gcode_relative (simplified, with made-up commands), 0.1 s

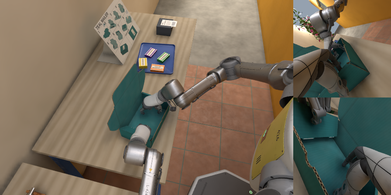R 619 -99 18, 7 -9 -99, 85 52 1, 47, tips 11 5 134, 16 91 135, 7 47 80, -11 44 71. L 571 73 61, 36 -15 -92, -11 97 -20, 12, tips 17 -31 122, 18 -73 124, 7 -47 78, -11 -44 70. Base. Camera 283 445 957, 34 -52 -78, -86 -52 -3

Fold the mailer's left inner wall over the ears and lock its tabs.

T1 G91 G1 X0.0 Y0.0 Z0.0 A0.0 B0.0 C0.0 S31.9
T2 G91 G1 X-0.3 Y0.0 Z-2.6 A-0.4 B0.1 C0.0 S8.4
T2 M100 (thumb) 0.7 -1.6 0.5
T2 M100 (index) -0.2 -0.9 0.2
